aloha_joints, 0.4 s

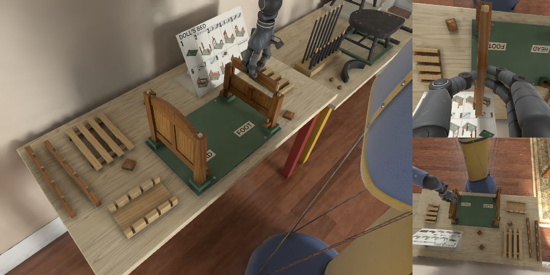R joints 86 69 -112 126 -66 -16 75, 520 -401 1005, 2 4 -100, 38 92 5, 12, tips 0 -18 176, 15 17 178, -15 16 178. Torso joints 947. Base. Camera 317 528 1694, 26 -59 -77, -91 -42 2
[1.495, 1.213, -1.963, 2.192, -1.152, -0.282, 1.306, 0.08, 0.000, -0.018, 0.176, 0.015, 0.017, 0.178, -0.015, 0.016, 0.178, 0.947, 0.000, 0.000, 0.000]

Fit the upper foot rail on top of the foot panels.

[1.480, 1.208, -1.965, 2.181, -1.137, -0.291, 1.296, 0.00, 0.000, 0.004, 0.166, 0.015, -0.001, 0.170, -0.015, -0.001, 0.171, 0.947, 0.000, 0.000, 0.000]
